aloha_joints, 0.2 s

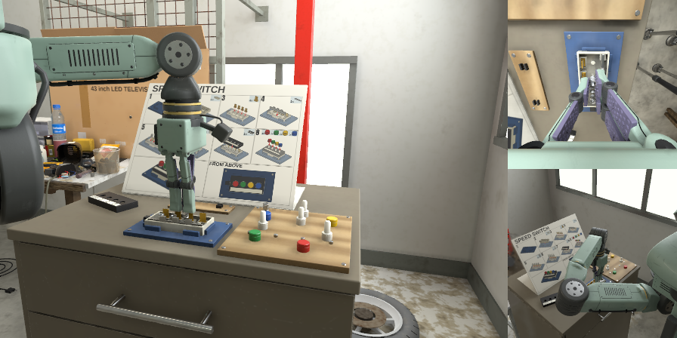R joints -73 102 76 130 73 93 21, 580 37 49, 1 1 -100, -98 -18 -1, 9. Torso joints 578. Base. Camera 81 -338 246, 88 42 -22, 44 -90 1
[-1.272, 1.779, 1.326, 2.262, 1.270, 1.620, 0.370, 0.07, 0.578, 0.000, 0.000, 0.000]

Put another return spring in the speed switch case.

[-1.278, 1.770, 1.335, 2.271, 1.283, 1.609, 0.371, 0.05, 0.578, 0.000, 0.000, 0.000]
